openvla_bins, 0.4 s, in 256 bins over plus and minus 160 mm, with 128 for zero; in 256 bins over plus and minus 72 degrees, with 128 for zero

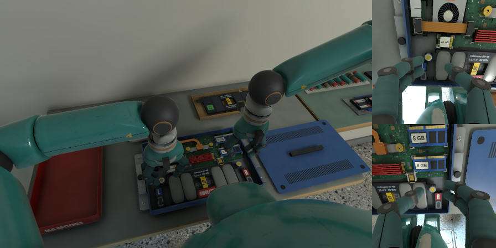R 159 80 620, -3 66 75, 97 -17 19, 35, tips 0 -27 146, 12 26 147, -12 26 147. L -53 136 573, -2 65 76, 97 -16 17, 36, tips 0 28 146, 12 -26 147, -12 -26 147. Base. Camera 592, 2 -65 -76

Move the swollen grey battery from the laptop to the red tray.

140 76 170 128 128 128 219 128 106 128 128 150 128 128 150 128 166 140 128 128 128 128 219 128 150 128 128 106 128 128 106 128 128 128 128
